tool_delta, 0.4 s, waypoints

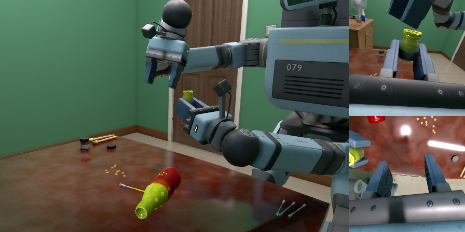R -32 82 760, -21 95 -22, -93 -13 34, 54. L 34 135 700, -61 -34 71, 76 0 65, 26. Camera 326, 1 22 98, 100 -3 0

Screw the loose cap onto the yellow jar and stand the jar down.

R460551542505493467505 L500500500500500500495
